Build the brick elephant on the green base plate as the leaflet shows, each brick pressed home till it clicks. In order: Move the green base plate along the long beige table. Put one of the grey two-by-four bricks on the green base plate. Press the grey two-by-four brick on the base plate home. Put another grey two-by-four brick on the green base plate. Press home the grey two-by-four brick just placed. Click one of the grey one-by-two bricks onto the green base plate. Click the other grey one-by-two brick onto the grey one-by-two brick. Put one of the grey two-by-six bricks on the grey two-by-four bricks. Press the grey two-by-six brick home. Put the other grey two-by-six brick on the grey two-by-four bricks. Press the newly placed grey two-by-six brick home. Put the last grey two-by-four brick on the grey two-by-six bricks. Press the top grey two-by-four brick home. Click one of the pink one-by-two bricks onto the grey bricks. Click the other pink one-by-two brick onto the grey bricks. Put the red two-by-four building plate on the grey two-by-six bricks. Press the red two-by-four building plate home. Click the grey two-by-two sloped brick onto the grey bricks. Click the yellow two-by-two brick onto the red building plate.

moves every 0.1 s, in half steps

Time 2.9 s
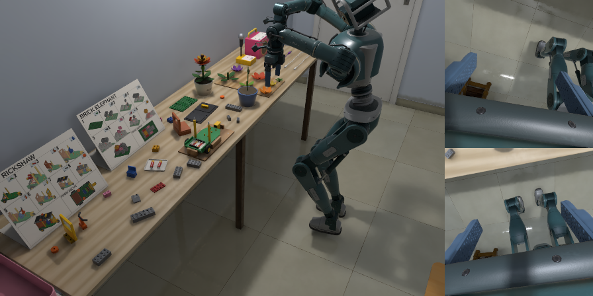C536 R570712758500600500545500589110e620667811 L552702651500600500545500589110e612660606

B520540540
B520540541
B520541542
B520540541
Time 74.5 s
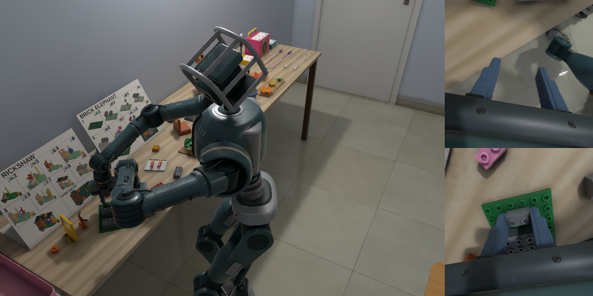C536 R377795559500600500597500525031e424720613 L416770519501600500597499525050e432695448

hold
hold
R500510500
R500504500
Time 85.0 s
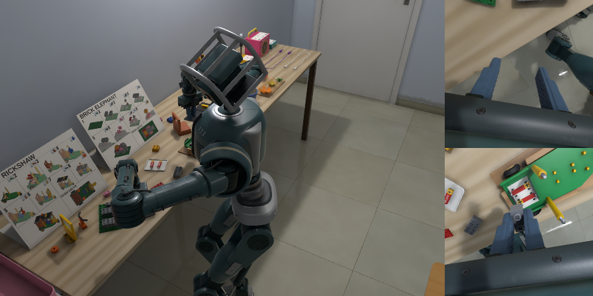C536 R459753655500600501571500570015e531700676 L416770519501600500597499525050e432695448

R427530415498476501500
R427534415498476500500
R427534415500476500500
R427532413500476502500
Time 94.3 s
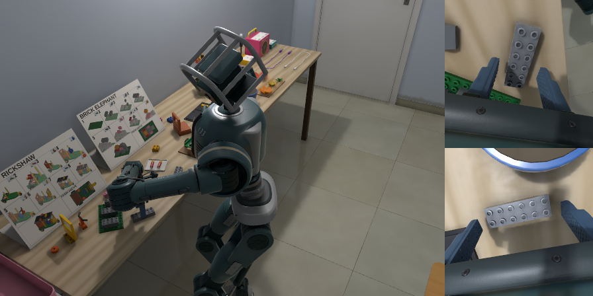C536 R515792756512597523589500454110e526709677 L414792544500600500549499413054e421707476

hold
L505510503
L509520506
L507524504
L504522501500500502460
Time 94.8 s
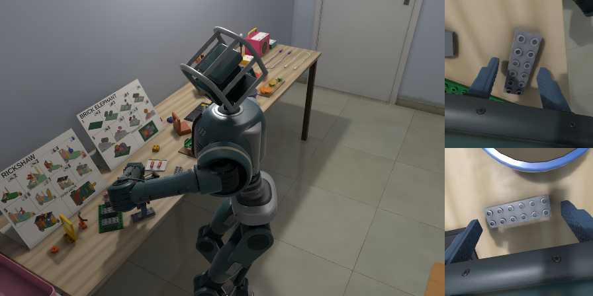C536 R515792756512597523589500454110e526709677 L415795545501600500549499413054e421709477

L502514500500500502460
L502504500500500500460
L500500500500500500460
L500500500500500500466
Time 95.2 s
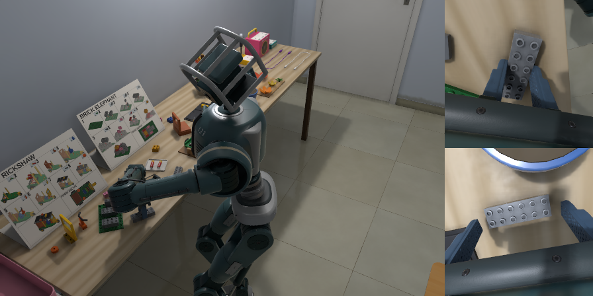C536 R515792756512597523589500454110e526709677 L415796545500600499549499413031e421710477

hold
L500496500
L500478500
L496456499502498500500
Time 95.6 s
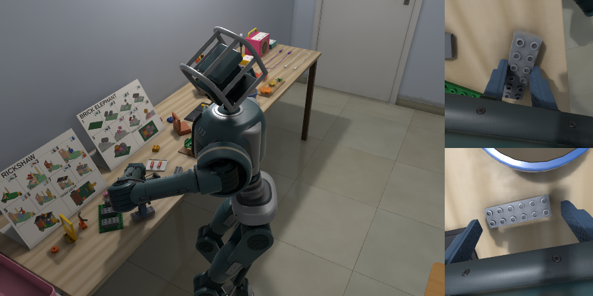C536 R515792756512597523589500454110e526709677 L415793545500600500549500413031e421709477

L484442498500484500500
L468440496500468500500
L452454496500452500500
L442474493500442500500
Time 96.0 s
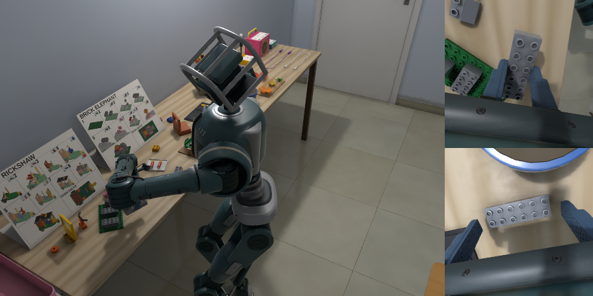C536 R515792756512597523589500454110e526709677 L408783544500600500570500428031e421703475

L438490492500438500500e499496506
L438496492501438502500e498498510
L438498492501438502500e497502512
L438500492500438500500e499506512
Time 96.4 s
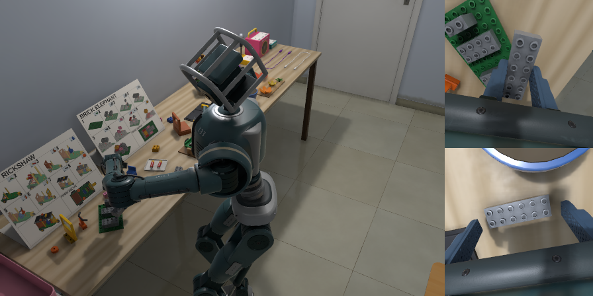C536 R515792756512597523589500454110e526709677 L395782543500600500594500466031e421703476

L438502492500436500500e497508518
L437504494500438502500
L440508493501440502500
L444512494501446502500
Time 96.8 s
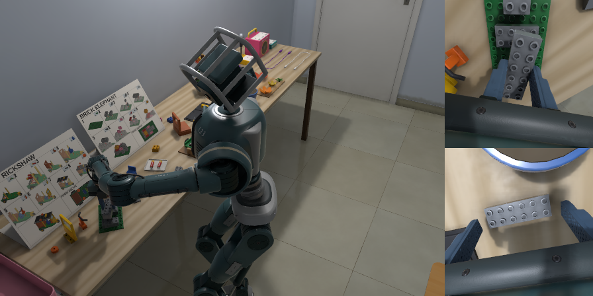C536 R515792756512597523589500454110e526709677 L382783541500600500600500510031e421706480

L460520494500460502500
L478524498500476502500
L490518499
hold
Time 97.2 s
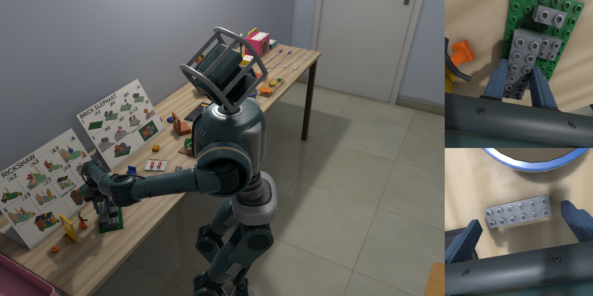C536 R515792756512597523589500454110e526709677 L377787541500600500597500525031e421709484

hold
hold
L504502499499500498500
L509504498
L508504500499498498500
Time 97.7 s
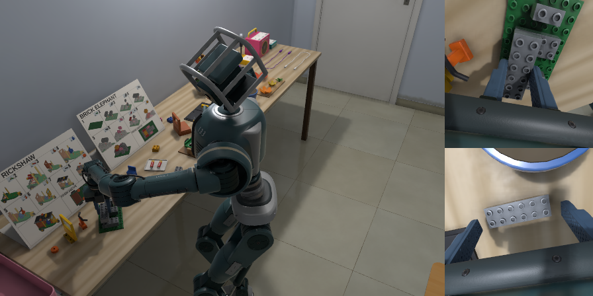C536 R515792756512597523589500454110e526709677 L378788541501600499597499525031e421709484

L502506499
L500508500
L500510500
L498508500
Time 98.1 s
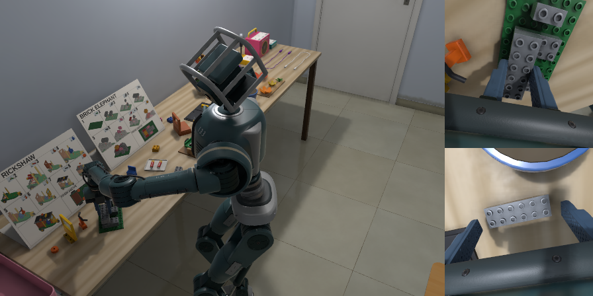C536 R515792756512597523589500454110e526709677 L378789541501600499597499526031e421710484

hold
L500502498
L503504497
L504504499
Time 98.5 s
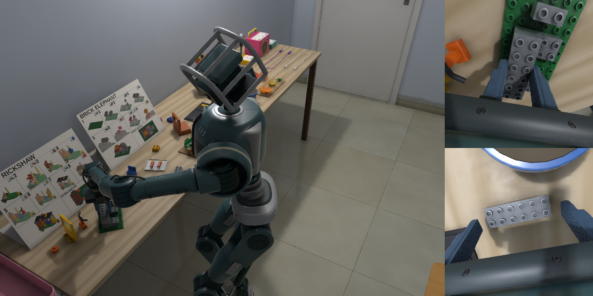C536 R515792756512597523589500454110e526709677 L378790540501600499597499526031e421711484

L503504503
L501510502
L500514500
hold
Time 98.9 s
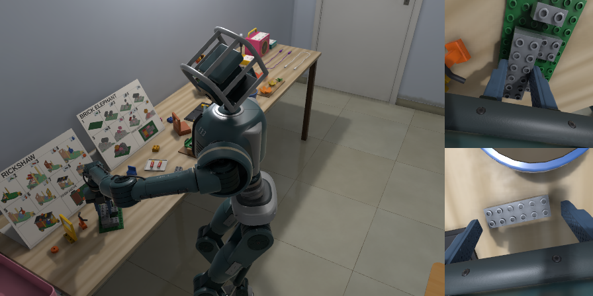C536 R515792756512597523589500454110e526709677 L378790540501600499597499526031e421711484

hold
L500512500
L500508500
hold
hold
L498502500
hold
hold
hold
L500500500
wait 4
L500500500500500500510
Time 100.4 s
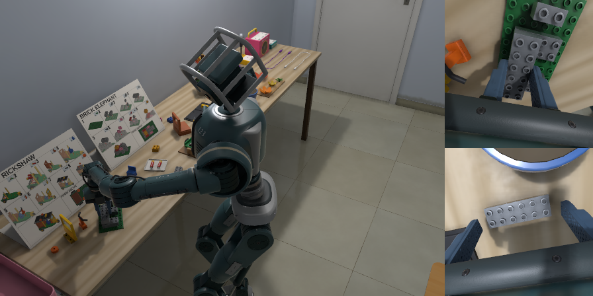C536 R515792756512597523589500454110e526709677 L378790540501600499597499526031e421711484

L500500500500500500507
hold
hold
L500494500
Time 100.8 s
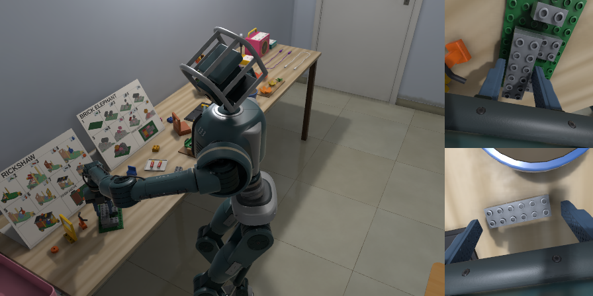C536 R515792756512597523589500454110e526709677 L378790540501600499597499526038e421711484

L502484500
L502476500
L500474500
L500480500
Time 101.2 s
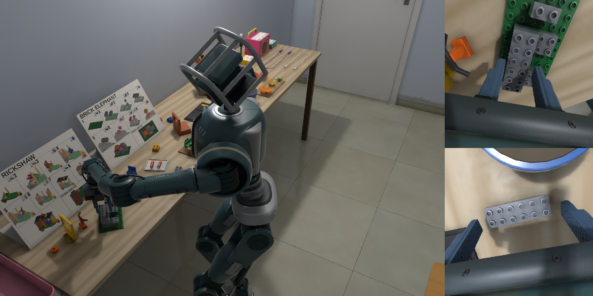C536 R515792756512597523589500454110e526709677 L378785541501600499597499526038e421709483

L500490498
hold
hold
L500500500500500500474
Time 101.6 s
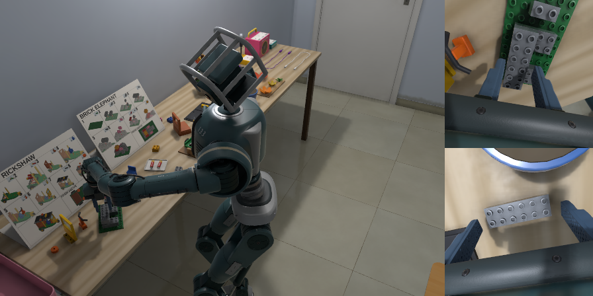C536 R515792756512597523589500454110e526709677 L379784540501600499597499526038e421708483

hold
hold
hold
hold
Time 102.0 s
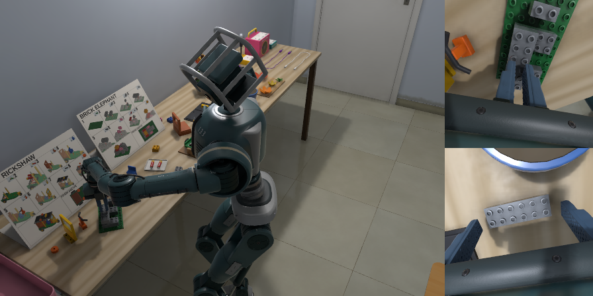C536 R515792756512597523589500454110e526709677 L379784540501600499597499526012e421708483

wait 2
L500506500
L500512500
L500512500
hold
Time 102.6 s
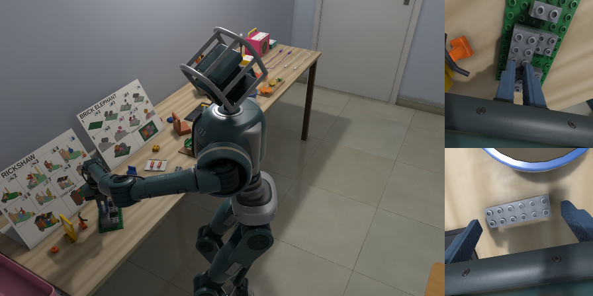C536 R515792756512597523589500454110e526709677 L379786540501600499597499526012e421709483

L500500500
hold
L500500500
L500506500
L500512500
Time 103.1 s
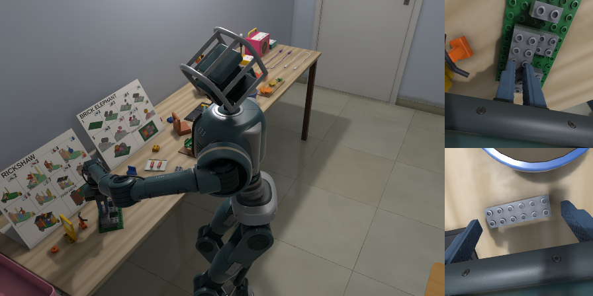C536 R515792756512597523589500454110e526709677 L378786540501600499597499526011e421709483

L500514500
L502520500
L502526500
L502530500
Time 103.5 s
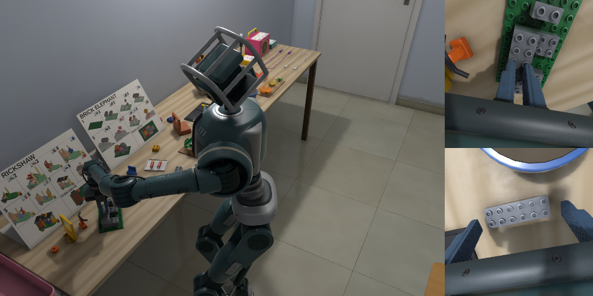C536 R515792756512597523589500454110e526709677 L378787540500600499597500526011e421710483

L502536499
L502538500
L502540500
L502544500
hold
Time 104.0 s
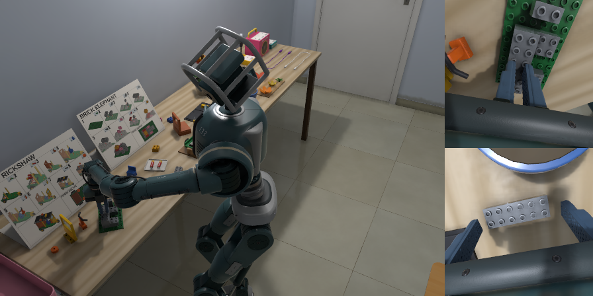C536 R515792756511597523589500454110e526709677 L378787540500600500597500526011e421710483

L502546500
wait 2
R494510507
R495522513500498498500
R493526513
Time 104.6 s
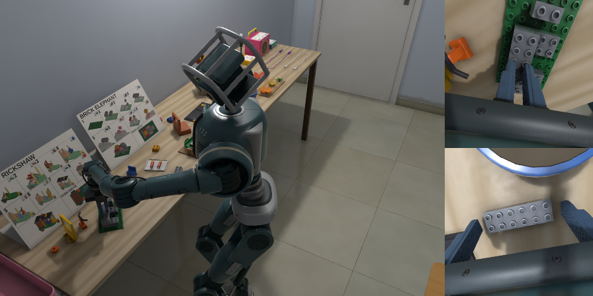C536 R515795758512597523589500455110e524711678 L378787540500600500597500526011e421711483

R494524507500500498460 L502542500
R496516501500500498460e494516500 L502524500
R496502501500500498460e502508499 L502506500
R498474500500500500460 L502502500
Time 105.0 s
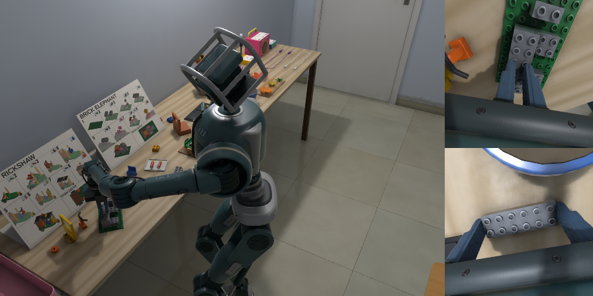C536 R514797758512597523589499455095e522714678 L378787540501600499597499526011e421710483

R499446498500500500490 L502500500
R493422488500496500490 L502488500
R482410475498490500490 L503472497
R466414454500482500500 L514452469
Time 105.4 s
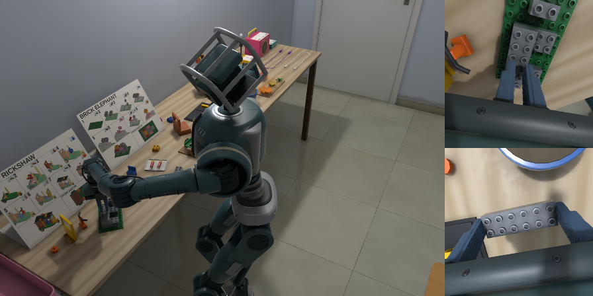C536 R512780755511597523591499459095e529704676 L379783540501600499597499526012e421709482

R451428434500474500500 L529444435
R440442419500468500500e560466466 L541448412e520458400
R436452413500466500500 L545460404500500498538
R434460411500466502500 L548468401
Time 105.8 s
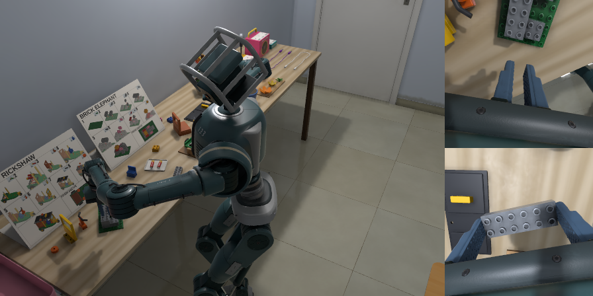C536 R500768738506596526598499480095e541695670 L387773522501600499597499526019e425701463

R434462411498464501500 L548470401
R435462409498464500500e521484483 L545474404
R435462409498464500500e519490484 L541480412
R434462411498466500500e513492489 L534498432
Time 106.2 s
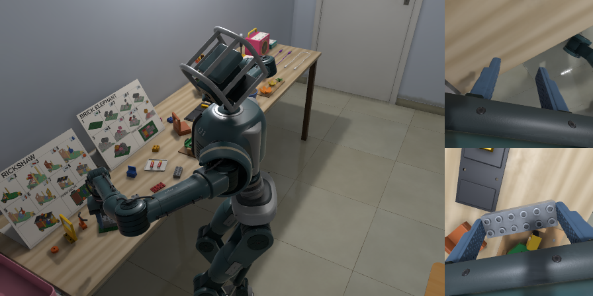C536 R486759720499596527600499505095e547691665 L396768503501600500597499526050e436698444

R436462411498466500500 L522510456
R435466409498466501500 L509512480
R435470407498466501500
R434474404498468500500e489500510
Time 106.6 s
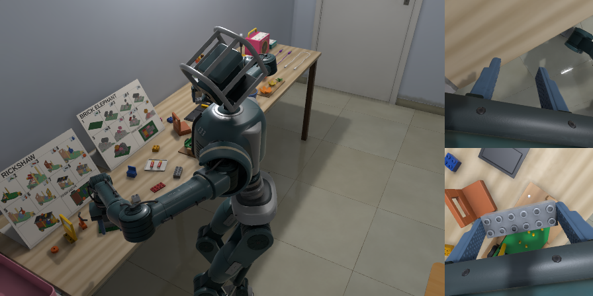C536 R473752701493597525596499529095e547688664 L398770499501600499597499525050e439698439

R434480403498470500500e479506517 L500500500500500500500
R436486403498472500500e474506522
R439492402500474502500e462504525
R439500400500476502500e453506531
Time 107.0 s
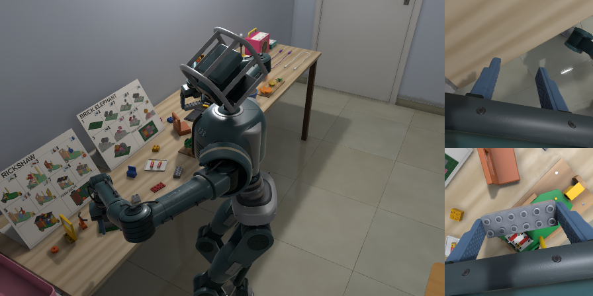C536 R459749681488596523588500547095e542689669 L398770499501600499597499525050e440698439

R439506400500478500500e436512539
R441510398498480500500e421518542
R441512398498482500500
R443514399498482501500
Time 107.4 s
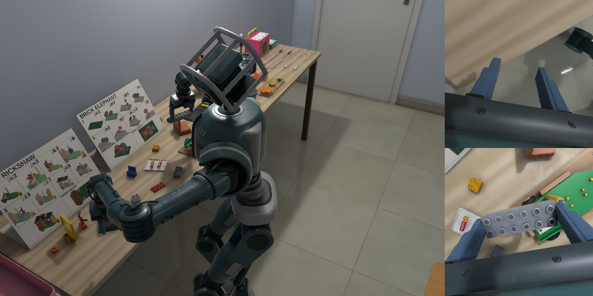C536 R449751662486597521582499558095e526692677 L398770499501600499597499525050e439698439

R441514398500482502500
R443514399500482502500
R441514398498480500500
R444512397498480500500
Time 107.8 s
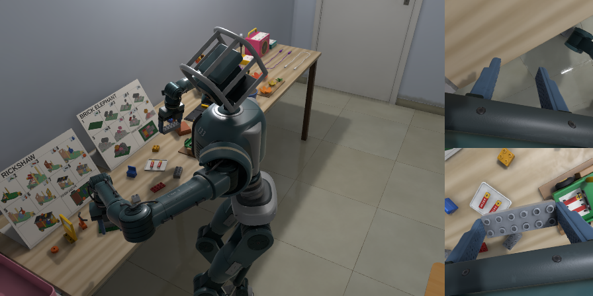C536 R437754641483597519573500568095e500698683 L398770499501600499597499525050e439698439

R444512397500478500500
R444510397500476502500
R442508396498474501500e367532455
R444506397498472500500
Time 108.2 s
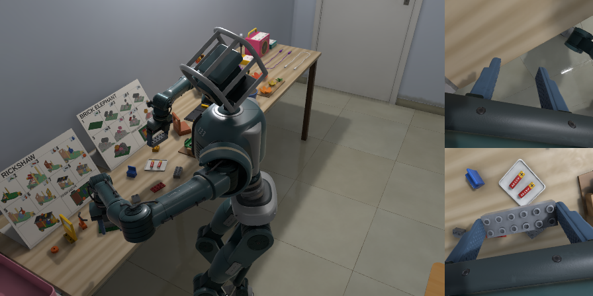C536 R423756617479597515559500581095e471707677 L398770499501600499597499525050e439698439

R444504397500470500500
R446504395500468500500
R447502393500466502500
R447500393498464501500
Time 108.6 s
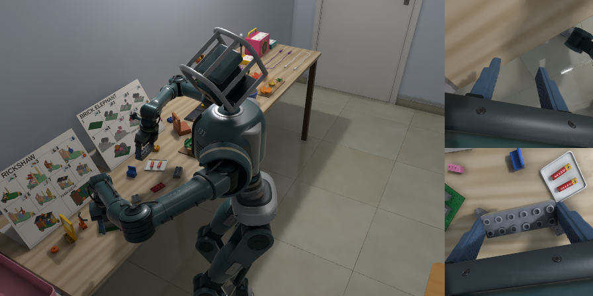C536 R412756596477597510538499592095e448711663 L398770499501600499597499525050e440698439

R447498393498464501500
R446498395498464500500
R446500395500462500500
R446500395500462502500
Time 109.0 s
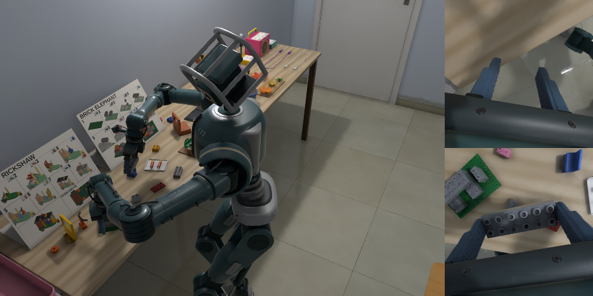C536 R401756574475597504512499599095e434712646 L398770499501600499597499525050e440698439

R446500395500462502500
R448506396498464501500
R450516398498464500500
R455542410498468501500
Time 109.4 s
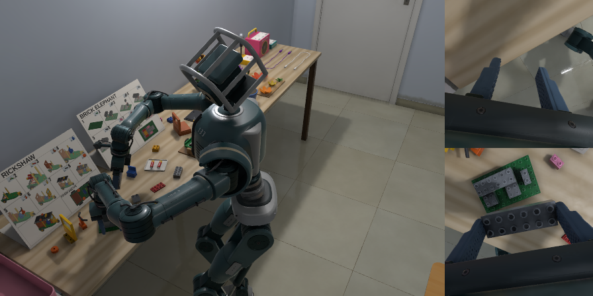C536 R390759552475597497486500599095e425712628 L398770499501600499597499525050e440698439

R462568424498472501500
R474590450500482502500
R485598471500490500500
R494584490
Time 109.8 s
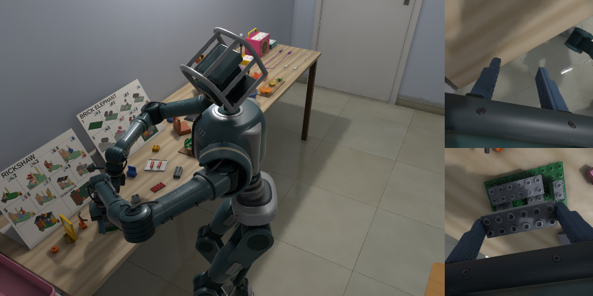C536 R385777543476597494475500597095e424719616 L398770499501600499597499525050e440698439

R498560500
R500532502
hold
hold
hold
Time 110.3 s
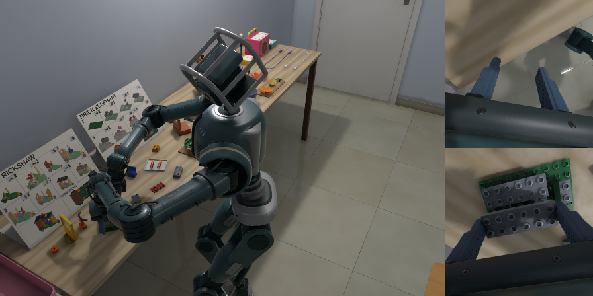C536 R385783543476597494475500597095e425723616 L398770499501600499597499525050e440698439

R500510500499498504500
R500520500500498506500
R500524500
R500520500
